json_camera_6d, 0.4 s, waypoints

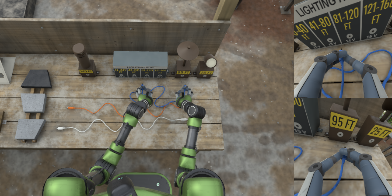R 226 -53 1555, 14 -62 78, 95 -15 -29, 0, tips 0 -10 144, 12 0 143, -12 14 146. L -22 -57 1553, -12 -62 77, 94 18 29, 0, tips 0 9 144, 12 2 142, -12 -14 147. Base. Camera 1485, 1 -36 -93
{"right": {"position": [0.226, -0.053, 1.555], "rotation": [-0.289, -0.774, -0.563, 0.947, -0.145, -0.287], "gripper": 0.000, "thumb": [0.000, -0.010, 0.144], "index": [0.012, 0.000, 0.143], "middle": [-0.012, 0.014, 0.146]}, "left": {"position": [-0.022, -0.057, 1.553], "rotation": [0.321, -0.763, -0.561, 0.939, 0.180, 0.292], "gripper": 0.000, "thumb": [0.000, 0.009, 0.144], "index": [0.012, 0.002, 0.142], "middle": [-0.012, -0.014, 0.147]}, "base": [0.000, 0.000, 0.000]}

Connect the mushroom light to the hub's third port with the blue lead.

{"right": {"position": [0.216, -0.089, 1.575], "rotation": [-0.362, -0.727, -0.583, 0.932, -0.275, -0.236], "gripper": 0.000, "thumb": [0.000, -0.006, 0.142], "index": [0.012, 0.000, 0.143], "middle": [-0.012, 0.004, 0.142]}, "left": {"position": [0.004, -0.092, 1.573], "rotation": [0.385, -0.719, -0.579, 0.923, 0.300, 0.240], "gripper": 0.000, "thumb": [0.000, 0.000, 0.140], "index": [0.012, 0.003, 0.141], "middle": [-0.012, 0.004, 0.139]}, "base": [0.000, 0.000, 0.000]}
